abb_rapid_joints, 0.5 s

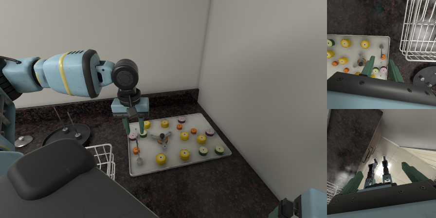R joints 163 15 -137 134 135 -43 72, 273 -111 228, 6 0 -100, 0 -100 0, 110. L joints 138 72 -126 122 102 -86 83, 343 358 197, 0 -1 -100, -60 80 -1, 38. Torso joints 519. Base. Head 35 34. Camera 82 51 552, 68 47 -56, 57 -82 0
T_ROB_R: MoveAbsJ [162.9,15.1,-137.4,134.1,134.9,-43.3,71.8], vmax, fine, tool0;
T_ROB_R: g_MoveTo 110.0;
T_ROB_L: MoveAbsJ [138.1,72.1,-126.5,122.5,102.0,-85.8,83.1], vmax, fine, tool0;
T_ROB_L: g_MoveTo 38.0;
Set_torso [518.6];
Set_base [0.0,0.0,0.0];
Set_head [34.9,34.1];

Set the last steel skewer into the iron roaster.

T_ROB_R: MoveAbsJ [161.4,14.7,-137.9,133.6,134.7,-42.8,71.5], vmax, fine, tool0;
T_ROB_L: MoveAbsJ [126.5,72.7,-122.1,122.6,96.4,-82.5,84.0], vmax, fine, tool0;
T_ROB_L: g_MoveTo 23.3;
Set_torso [522.1];
Set_base [0.1,-0.1,0.0];
Set_head [34.8,34.1];
